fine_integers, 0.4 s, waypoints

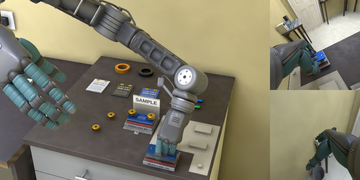R 571 -60 1243, 46 52 -72, 81 -58 10, 96, tips 15 -12 123, 21 106 124, 4 106 125, -13 107 122. L 501 309 831, -17 -6 -98, -34 94 1, 17, tips 17 -25 106, 17 -69 108, 6 -45 63, -10 -43 56. Base. Camera 966 -362 1547, -54 65 -53, 77 64 -1
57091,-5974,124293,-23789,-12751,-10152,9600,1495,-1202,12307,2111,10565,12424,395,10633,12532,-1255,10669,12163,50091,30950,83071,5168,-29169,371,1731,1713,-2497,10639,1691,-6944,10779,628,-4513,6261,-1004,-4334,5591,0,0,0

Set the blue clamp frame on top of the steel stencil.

57087,-5973,124294,-23790,-12747,-10155,9600,1492,-1200,12307,2113,10562,12425,393,10631,12533,-1256,10666,12164,50087,30953,82874,5040,-29192,355,231,1783,-3487,10194,1820,-6097,10435,631,-4533,6231,-1004,-4363,5598,-6,16,2
